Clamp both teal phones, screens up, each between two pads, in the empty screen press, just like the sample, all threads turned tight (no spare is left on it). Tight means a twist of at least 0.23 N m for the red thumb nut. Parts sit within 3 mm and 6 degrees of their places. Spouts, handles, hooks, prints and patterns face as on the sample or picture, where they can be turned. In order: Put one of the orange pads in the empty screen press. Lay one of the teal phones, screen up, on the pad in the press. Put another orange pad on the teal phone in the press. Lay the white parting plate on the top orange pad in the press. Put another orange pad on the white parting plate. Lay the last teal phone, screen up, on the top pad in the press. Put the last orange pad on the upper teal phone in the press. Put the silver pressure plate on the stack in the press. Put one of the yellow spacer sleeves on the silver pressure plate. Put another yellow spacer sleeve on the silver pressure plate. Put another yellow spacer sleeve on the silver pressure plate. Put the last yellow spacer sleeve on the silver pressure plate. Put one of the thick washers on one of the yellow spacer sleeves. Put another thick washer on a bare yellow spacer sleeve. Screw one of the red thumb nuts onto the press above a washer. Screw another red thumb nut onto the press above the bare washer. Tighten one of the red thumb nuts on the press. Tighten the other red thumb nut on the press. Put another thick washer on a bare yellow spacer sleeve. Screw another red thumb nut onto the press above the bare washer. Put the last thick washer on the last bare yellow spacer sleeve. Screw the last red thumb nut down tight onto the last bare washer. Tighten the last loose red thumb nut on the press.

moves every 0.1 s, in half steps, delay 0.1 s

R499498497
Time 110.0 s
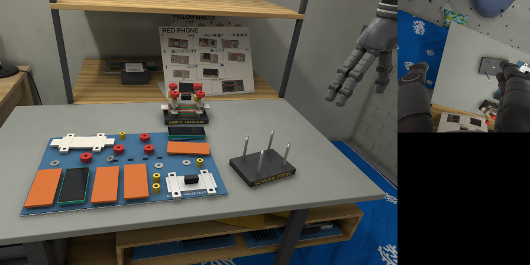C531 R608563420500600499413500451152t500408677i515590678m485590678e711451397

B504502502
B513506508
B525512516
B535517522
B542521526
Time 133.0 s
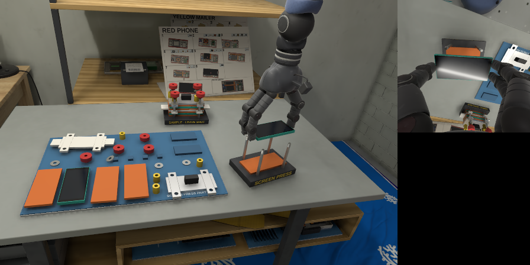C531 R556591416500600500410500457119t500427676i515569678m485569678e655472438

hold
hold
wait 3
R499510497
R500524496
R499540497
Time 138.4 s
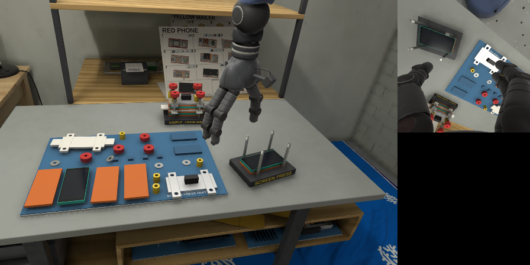C531 R527587408501600500428501431139t500418677i515580678m485579678e622464439

R395510467500448500500
R394518468501448503500e393504486
R399528471501448503500
R403536469501448503500
R408548472501450503500
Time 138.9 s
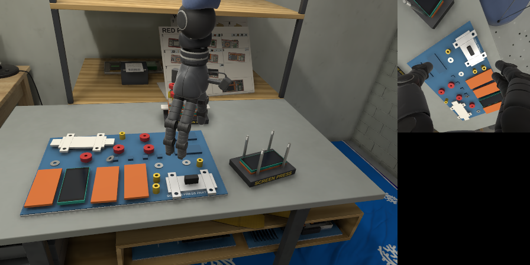C531 R499591401501600500468500405139t500418677i515580678m485579678e592463436

R412556474501452503500e403532480
R420560476502458501500e409532479
R428558478502464501500e418538482
R442550481501472503500e437534486
R455540486501480503500
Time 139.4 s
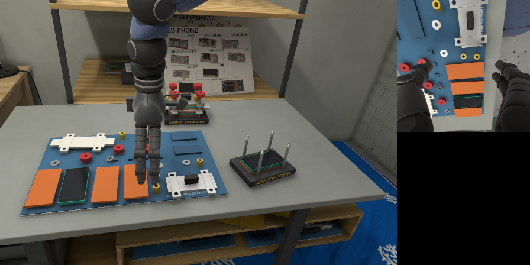C531 R477606394501600500509500400139t500418677i515580678m485579678e566471430

R471524491501488503500
R485514494
R493504496499498502500
hold
R499498497
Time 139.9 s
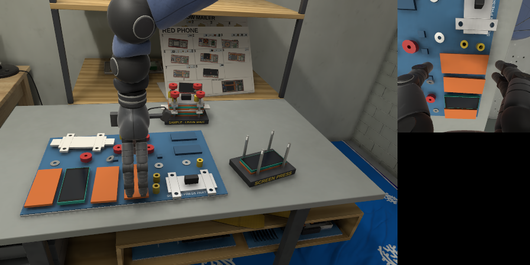C531 R469613392500600500519500402139t500418677i515580678m485579678e558475428

hold
hold
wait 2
R500508496501498498500
R498520495
R498528495500498500500
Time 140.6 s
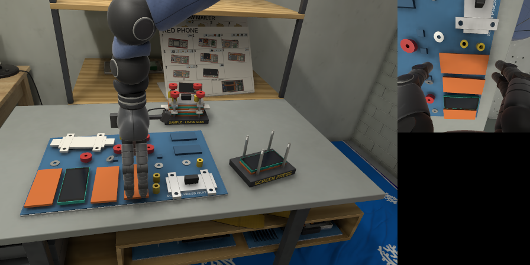C531 R469614392501600500520500402139t500418677i515580678m485579678e558475428

R497528496
R499522497502498501500
R499514497
R499504497
R499500497
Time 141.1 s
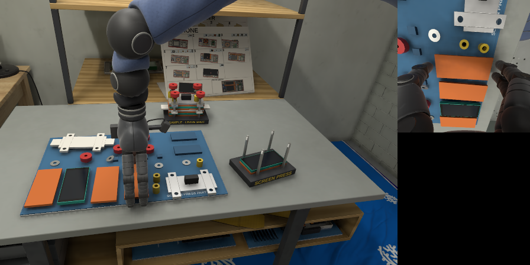C531 R469620392500600500521500402139t500418677i515580678m485579678e556480429

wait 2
Rt500505500i500495500m500495500
hold
Rt500504500i500495500m500495500
Rt500502500i500495500m500495500
Rt500502500i500495500m500494500
Ri500495500m500494500
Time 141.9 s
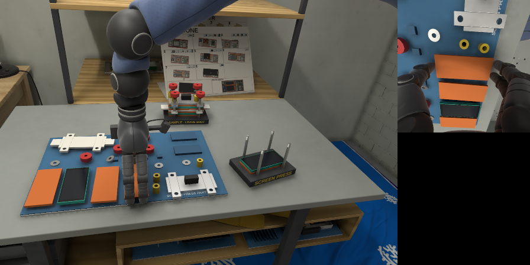C531 R469620392500600500521500402127t500424677i515574678m485573678e556480429

Rt500498499i500495500m500500501
Rt500503501i500498501m500497501
Rt500509502i500496501m500494501
Rt500515502i500492501m500489501
hold
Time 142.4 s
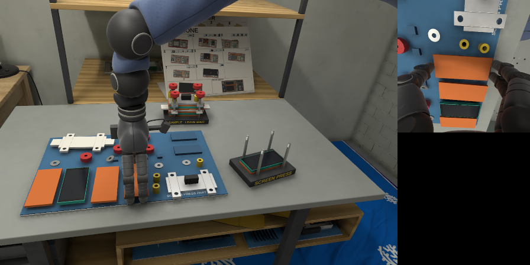C531 R469620392500600500521500402124t500423677i515570678m485570678e556480429

Rt500515502i500490501m500488501
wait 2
R499492497
R499484497
R501466498e508480498
R502448497t500512500i500490500m500489500e514468496
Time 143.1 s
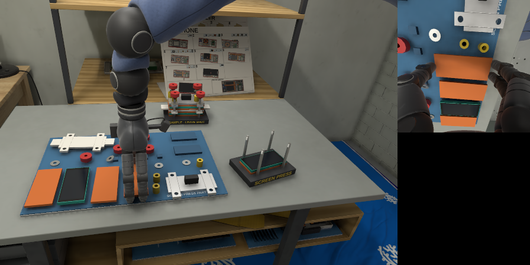C531 R469619392500600501521501402117t500428678i515568678m485567678e556479428

R502422497498502499500t500507499i500492500m500493500e520452493
R507402499500504500500t500506499i500493500m500494500
R515416502500508500500t500496498i500496499m500496499
R512456500t500499499i500496499m500496499
Rt500501499i500496499m500496499
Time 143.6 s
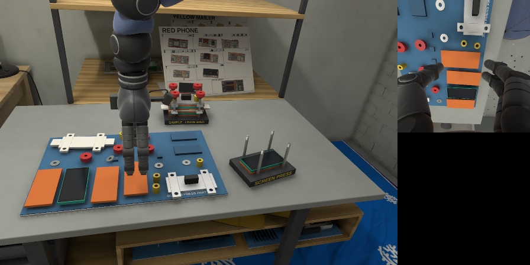C531 R471600392499600501518501402089t500442677i515554679m485553679e563466427

Rt500505500i500495500m500495500
R499498497500500500500t500505500i500495500m500495500
Rt500505500i500495500m500495500
Rt500505500i500495500m500495500
Rt500505500i500495500m500495500
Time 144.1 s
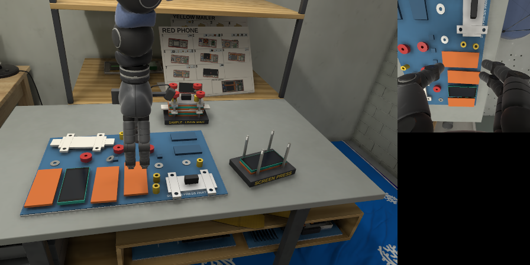C531 R471599392500600500518500402080t500445677i515548678m485547678e564466427

Rt500505500i500495500m500495500
Rt500494500i500511500m500512500
Rt500484500i500521500m500522500
Rt500477500i500528500m500529500
Rt500478500i500525500m500526500
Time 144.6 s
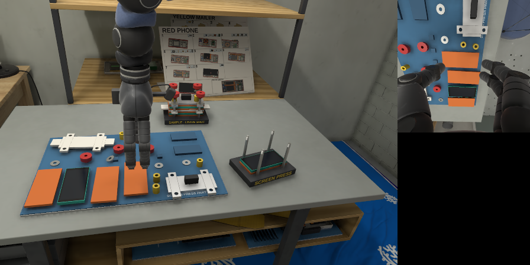C531 R471599392500600500518500402088t500443677i515554678m485553678e564466427

Rt500484500i500517500
Rt500489499
hold
Rt500498500
Rt500501500
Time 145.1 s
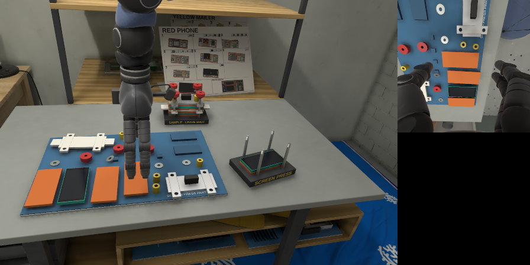C531 R471599392500600500518500402138t500418676i515579679m485579679e564466427

Rt500501500
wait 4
R498506499
R497518501
R495534504500498500500
R494546506
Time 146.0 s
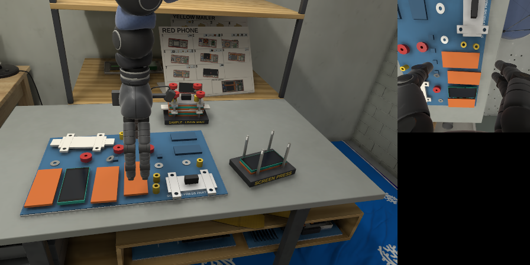C531 R471601393500600500518500402138t500419676i515580679m485579679e563467428

R494548506501496498500
R494540503
R495526502
R498514499e496510503
R500506500e499504502
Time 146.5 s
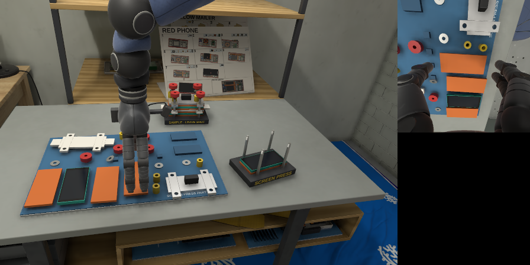C531 R469612395501600500520500402138t500419676i515580679m485579679e559475429

hold
hold
R499498497
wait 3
R499508497
R499520497
